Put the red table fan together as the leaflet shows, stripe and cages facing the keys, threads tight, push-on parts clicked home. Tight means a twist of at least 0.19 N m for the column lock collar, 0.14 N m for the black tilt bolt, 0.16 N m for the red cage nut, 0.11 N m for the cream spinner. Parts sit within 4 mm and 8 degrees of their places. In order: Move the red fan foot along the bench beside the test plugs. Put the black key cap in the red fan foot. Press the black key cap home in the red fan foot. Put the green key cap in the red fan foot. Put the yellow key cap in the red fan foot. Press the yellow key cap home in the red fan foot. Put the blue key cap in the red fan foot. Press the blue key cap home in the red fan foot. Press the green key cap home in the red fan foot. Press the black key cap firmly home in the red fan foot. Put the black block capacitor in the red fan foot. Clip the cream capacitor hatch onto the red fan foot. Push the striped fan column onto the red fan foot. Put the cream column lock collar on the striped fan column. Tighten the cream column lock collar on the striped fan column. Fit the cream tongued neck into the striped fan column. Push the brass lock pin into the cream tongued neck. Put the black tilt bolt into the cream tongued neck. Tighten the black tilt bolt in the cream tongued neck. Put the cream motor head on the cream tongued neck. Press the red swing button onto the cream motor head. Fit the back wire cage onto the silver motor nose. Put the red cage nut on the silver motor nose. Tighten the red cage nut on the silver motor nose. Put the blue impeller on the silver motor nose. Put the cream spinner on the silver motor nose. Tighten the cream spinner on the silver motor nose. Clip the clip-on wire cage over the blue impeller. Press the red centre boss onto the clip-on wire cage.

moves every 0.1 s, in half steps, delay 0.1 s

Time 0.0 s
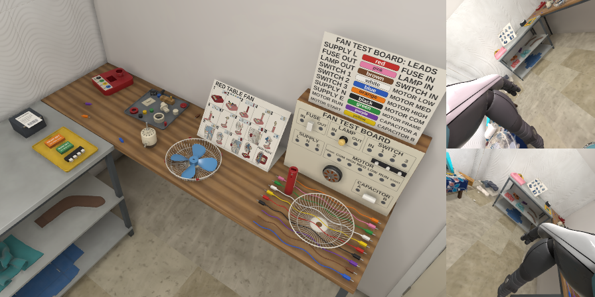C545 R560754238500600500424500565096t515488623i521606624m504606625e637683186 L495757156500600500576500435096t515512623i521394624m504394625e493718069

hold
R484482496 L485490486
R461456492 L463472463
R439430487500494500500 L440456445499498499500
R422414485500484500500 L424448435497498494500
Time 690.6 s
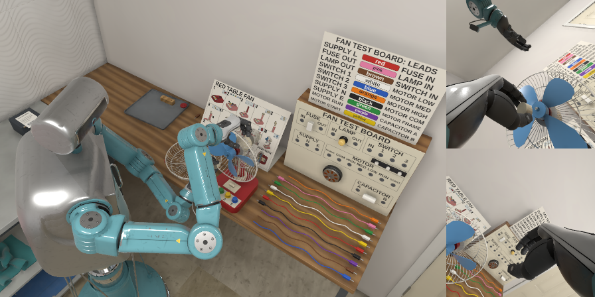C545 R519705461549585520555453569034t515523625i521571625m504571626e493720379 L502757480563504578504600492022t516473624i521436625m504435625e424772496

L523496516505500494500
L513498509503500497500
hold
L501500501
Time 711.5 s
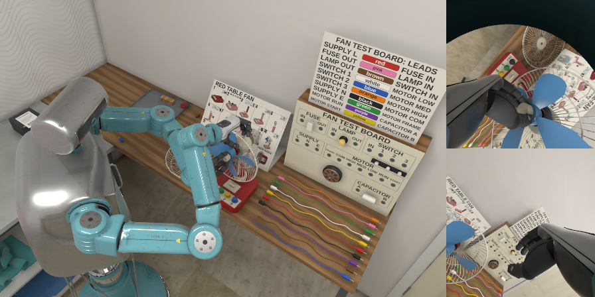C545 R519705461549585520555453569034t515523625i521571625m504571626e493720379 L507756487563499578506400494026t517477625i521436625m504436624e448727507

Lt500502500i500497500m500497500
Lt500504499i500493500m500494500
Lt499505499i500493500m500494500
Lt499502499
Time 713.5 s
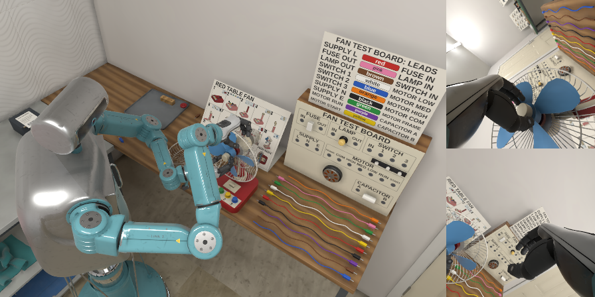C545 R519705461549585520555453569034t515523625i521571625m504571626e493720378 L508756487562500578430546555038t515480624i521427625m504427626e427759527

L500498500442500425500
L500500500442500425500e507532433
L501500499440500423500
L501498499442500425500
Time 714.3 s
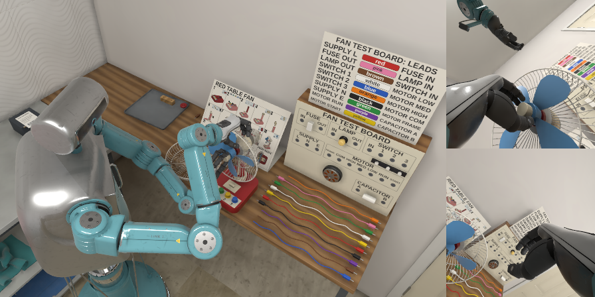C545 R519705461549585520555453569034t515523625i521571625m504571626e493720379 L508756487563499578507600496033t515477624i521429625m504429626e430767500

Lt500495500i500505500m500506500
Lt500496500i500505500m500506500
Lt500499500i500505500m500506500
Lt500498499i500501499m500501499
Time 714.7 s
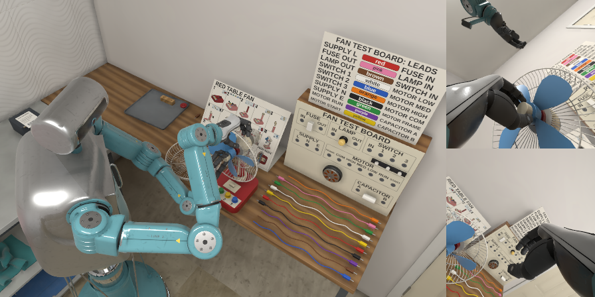C545 R519705461549585520555453569034t515523625i521571625m504571626e493720379 L508756487563499578508600495025t515475625i521435626m504435626e430767499

Lt500494498i500502499m500502498
Lt501489497i500505498m500503498
Lt501489498i500506499
L500500500502500504500m500504499
L501500499515500519500
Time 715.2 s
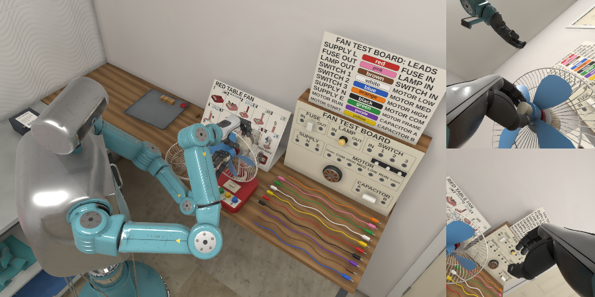C545 R519705461549585520555453569034t515523625i521571625m504571626e493720379 L508756487563499578507600496023t515473624i522435625m504434625e430767500

L501500499528500537500
L500500500545500555500t500491498i499506498m500505498
L500502500557500568500
L500502500560498574500e486482580
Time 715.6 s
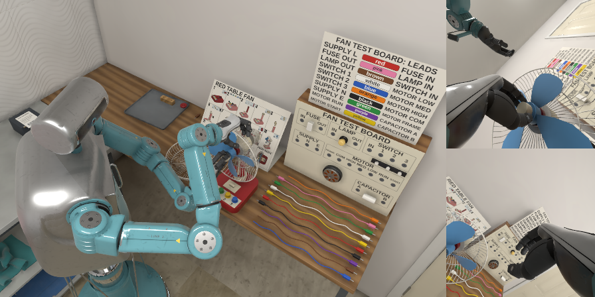C545 R519705461549585520555453569034t515523625i521571625m504571626e493720378 L508756487563500578475595520023t516473624i521435625m504435625e426767513

L501502499561498575500
L501502499561500575500e498468561
L500502500560500574500
L500502500560500574500e516456533
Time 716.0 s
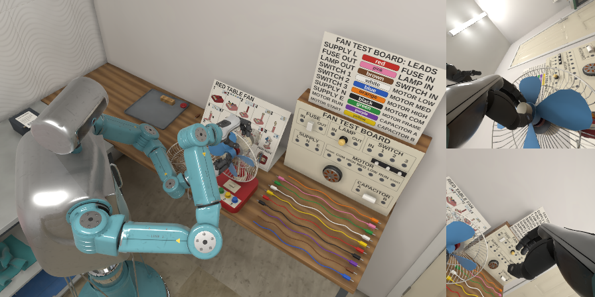C545 R519705462549585520555453569034t515523625i521571625m504571626e493720379 L508756487562500578432550554023t515473624i521435625m504435625e426761526

L500502500561500575500
L500502500561498575500e536444508
L500502500561498575500
L500502500560498577500
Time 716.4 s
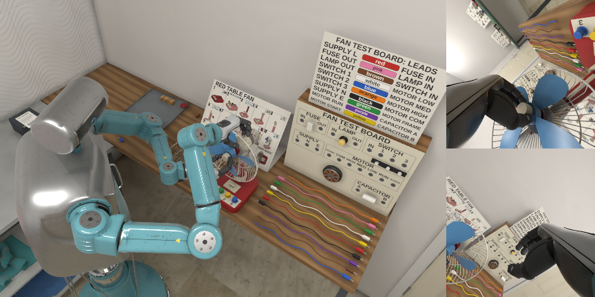C545 R519705461549585520555453569034t515523625i521571625m504571626e493720379 L508756487563498578423481561023t515474624i521436625m504436625e432749529

L500502500560498577500t500489497i500504499m501503499
L500502500560498577500
L500502500560496577500
L500502500560496577500
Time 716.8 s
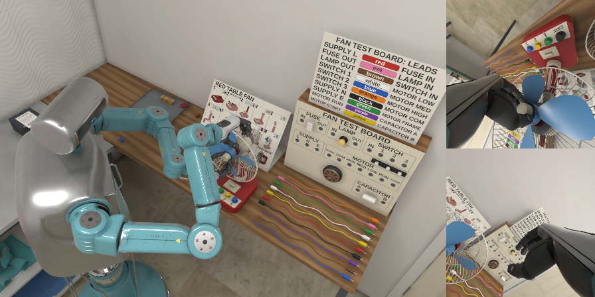C545 R519705461549585520555453569034t515523625i521571625m504571626e493720379 L508756487563498577452421538023t515474624i521436625m504436625e442738521

L500502500558498575500e537446433
L500502500549498564500e530440441
L500500500539496549500t499488497m500501499
L500500500522496529500
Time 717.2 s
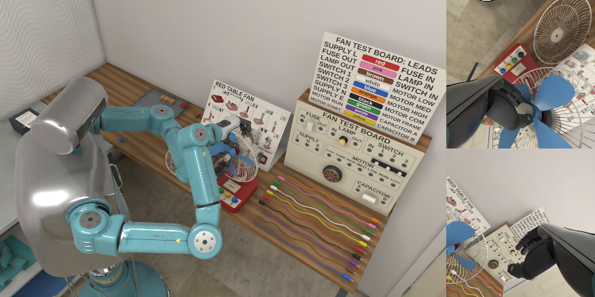C545 R519705461549585520555453569034t515523625i521571625m504571626e493720378 L508756488563499577498400501023t516475624i521437625m504437625e448727509

hold
hold
Lt498491498i500502499m500501500
Lt500497500i500501500
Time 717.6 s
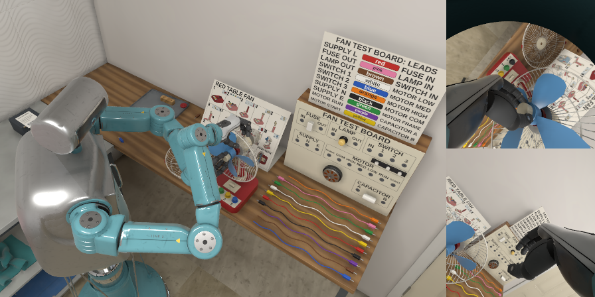C545 R519705461549585520555453569034t515523625i521571625m504571626e493720378 L508756488563500578506400494024t516475624i521436625m504436625e448727507

Lt500501500i500499500m500499500
Lt500501500i500499500
Lt500501500i500498500m500498500
Lt500502500i500497500m500497500
Lt499504499i500494500m500493500
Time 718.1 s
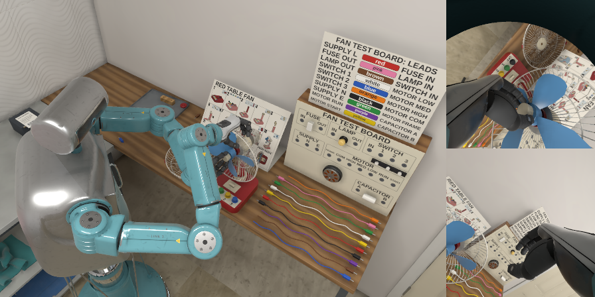C545 R519705461549585520555453569034t515523625i521571625m504571626e493720378 L508756487563500578506400494029t517478625i521434625m504434625e448727507

Lt499504499i500494500
Lt499502500m500495501
Lt499500500
L500500500498500496500t499499500i500499500m500499500
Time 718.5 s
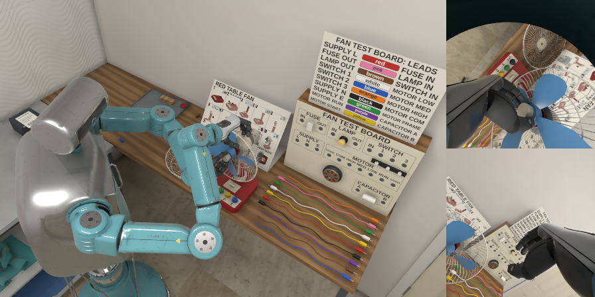C545 R519705461549585520555453569034t515523625i521571625m504571626e493720378 L508756488562499578506400494038t516481624i521428625m504427626e448727507

L500502500485500481500i500499501
L500502500470500462500
L501502501455500445500
L503500500446502432500
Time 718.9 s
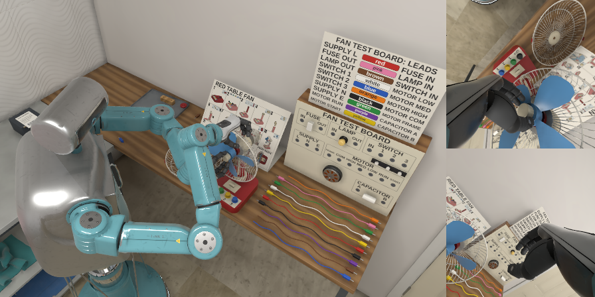C545 R519705461549585520555453569034t515523625i521571625m504571626e493720378 L508757487562499578480403515038t515480624i521427626m504427625e446730514

L503500500440502426500
L501500499440502426500
L501500499440500426500
L501502499442500425500e461552537
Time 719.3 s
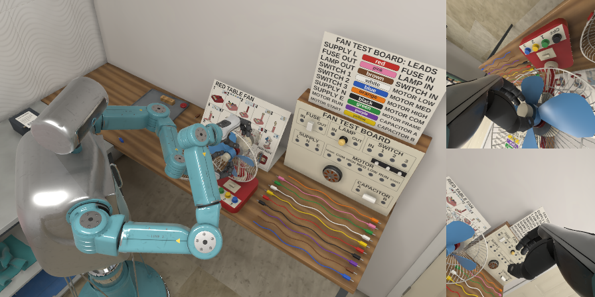C545 R519705461549585520555453569034t515523625i521571625m504571626e493720378 L508757487562500578436443551038t515480624i521427626m504427625e438741526

L501502499442502425500
L501500499442502425500
L500500500442502425500e465558500
L501500499442502425500
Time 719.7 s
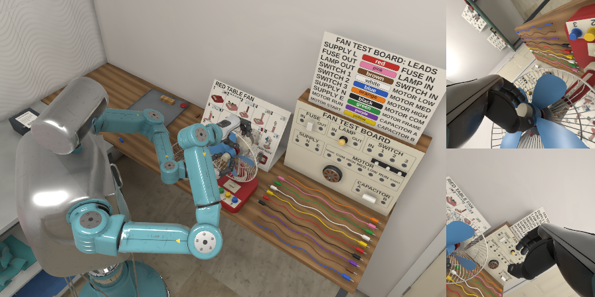C545 R519705461549585520555453569034t515523625i521571625m504571626e493720378 L508756487562500578422511562038t515480624i521427626m504427625e430753529

L501500499440500423500e480550471
L501500499440500423500
L501500499442500425500
L500500500442500425500e504532433
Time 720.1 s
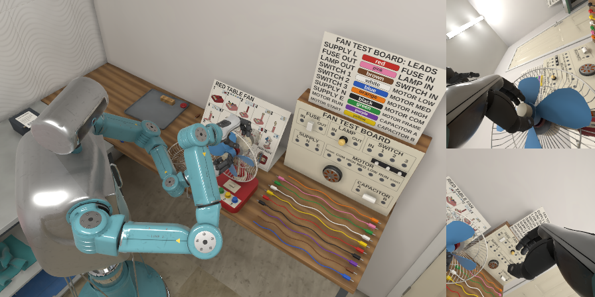C545 R519705461549585520555453569034t515523625i521571625m504571626e493720379 L509756487562500578447574542038t515480624i521427626m504427625e427763521

L500498500440500423500
L499496499443502426500
L499500499451502438500
L500500500461500451500t500498500i500504499m500502500
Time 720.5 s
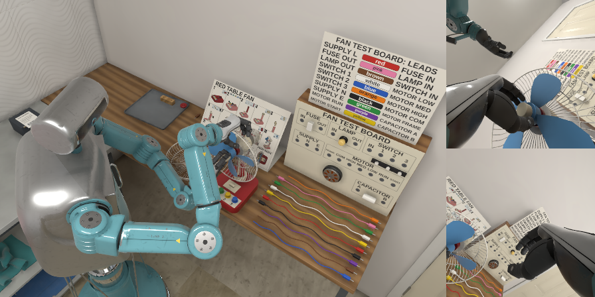C545 R519705461549585520555453569034t515523625i521571625m504571626e493720379 L508756487563499578495600505038t515480624i521427626m504427625e429767504

L500498500478500471500t500496500i500506499m500505500
Lt500496500i500505500
Lt500496500i500504500m500505500
Lt500497500i500504500m500505500
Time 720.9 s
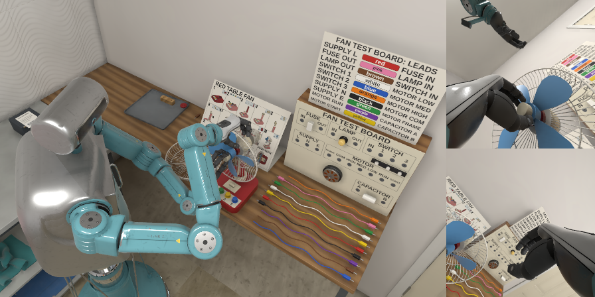C545 R519705461549585520555453569034t515523625i521571625m504571626e493720379 L508755487563499578508600495028t515476624i521433625m504432625e430767499

Lt500497500i500505500m500505500
Lt500501500i500502500m500505500
Lt500498500m500500499
L500502500t500493499i500503499m500501499
Lt501489497i499505498m500502498
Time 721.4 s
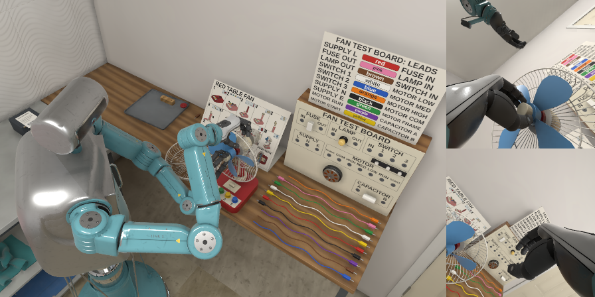C545 R519705461549585520555453569034t515523625i521571625m504571626e493720378 L508755487563499578508600495025t515475624i521435625m504435625e430767499

L500502500502500504500t501491498m500503499
L500500500515500519500i500506499m500504499
L500502500530500538500t500495499i500505499e481512545
L500502500545498555500
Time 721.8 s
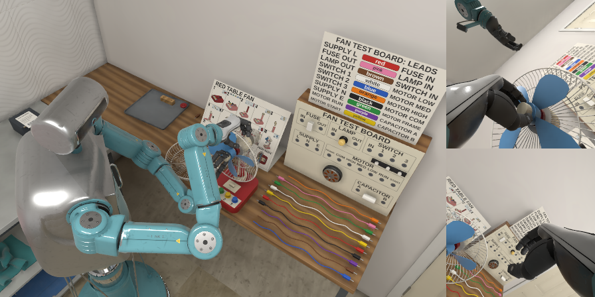C545 R519705461549585520555453569034t515523625i521571625m504571626e493720378 L509756487563500578493600506023t516473624i521435625m504435625e428768504

L500502500555498567500t499494499
L501502501560500574500t499492499i500506499
L500502500561500575500t499491498i500506498
L500502500561500575500t500490498m501504499
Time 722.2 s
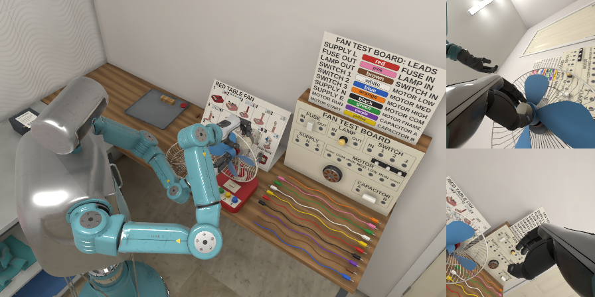C545 R519705461549585520555453569034t515523625i521571625m504571626e493720378 L509756487562500578446572544023t515474624i521436625m504435625e423767520

L501502501561500575500e505468548
L500502500561500575500
L500502500561498575500e529452521
L500502500561498575500
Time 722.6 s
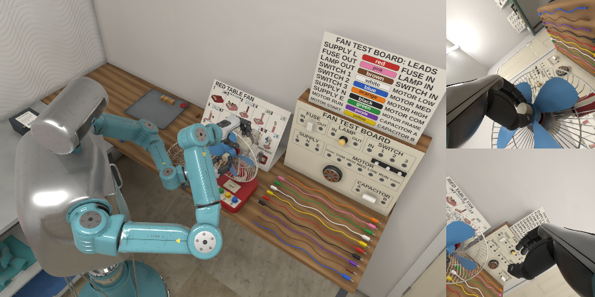C545 R519705462549585520555453569034t515523625i521571625m504571626e493720378 L508757487562499578422508562023t515474624i521437625m504435625e426759528

L500502500561498575500
L500502500560500577500e552432485
L500502500560498577500
L501500501560498577500
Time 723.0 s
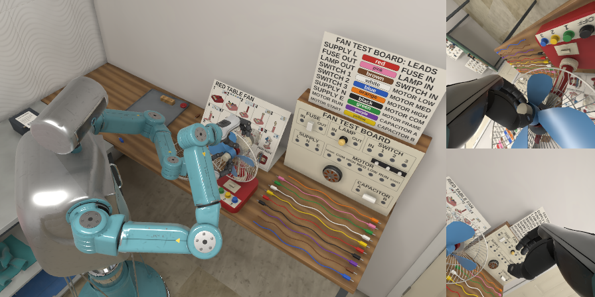C545 R519705462549585520555453569034t515523625i521571625m504571626e493720378 L508757487563498578437440550023t516475625i521437625m504436625e436746525

L500500500560496577500
L500500500560496577500
L500500500557498574500e540446436
L500500500549498564500e533438443
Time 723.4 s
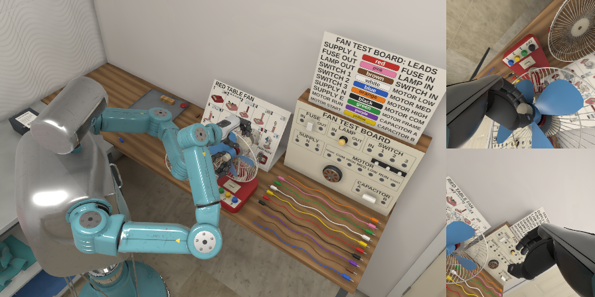C545 R519705461549585520555453569034t515523625i521571625m504571626e493720379 L508756488563499577483402513023t517475625i522437624m505437625e445734514

L500500500539498549500e523446451
L501500499521498527500
L501502499507498510500
hold
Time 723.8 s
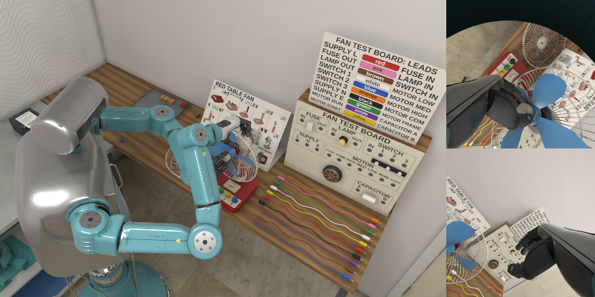C545 R519705461549585520555453569034t515523625i521571625m504571626e493720379 L508756488563499577506400494023t517475625i522437624m505437625e448727507

hold
Lt498492498i499503500m500502499
Lt499497500i500501500m500501500
Lt500501500i500499500m500499500
Lt500501500m500498500
Lt500501500i500498500m500498500
Lt499502500i500497500m500497500
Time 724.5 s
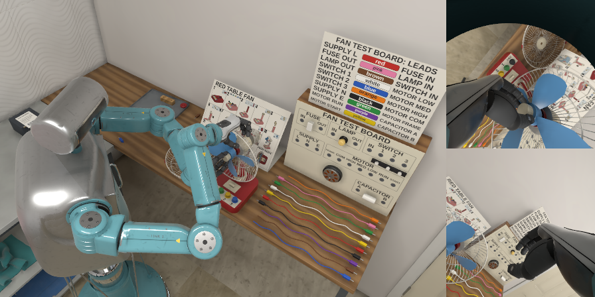C545 R519705461549585520555453569034t515523625i521571625m504571626e493720378 L508756488563499578506400494027t517477625i522436625m504435625e448727507

Lt499505499i500494500m500493500
Lt498505499i500493500m500493500
Lt498502499
Lt499499500
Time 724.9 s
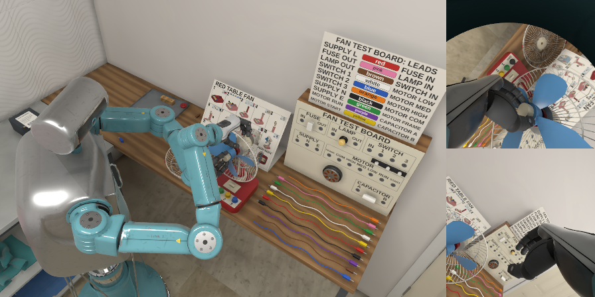C545 R519705461549585520555453569034t515523625i521571625m504571626e493720378 L508757488563499578506400494038t516482624i522429625m504428625e448727507

L500500500497500497500i500499500
L500500500485500481500t500498500
L501500501470500462500i500499500
L501502501455500442500
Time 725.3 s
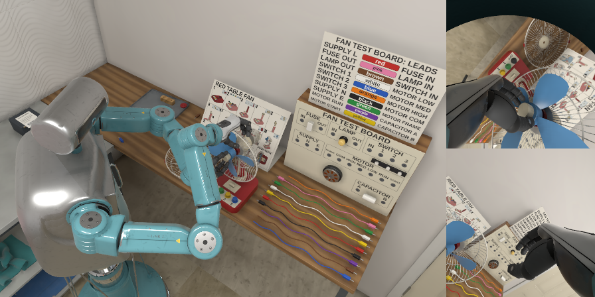C545 R519705461549585520555453569034t515523625i521571625m504571626e493720378 L508757487563499578496400502038t516480624i522428625m504427625e447729511

L500502500445500430500
L501500499440502426500
L503500500440502426500
L501500499439502425500
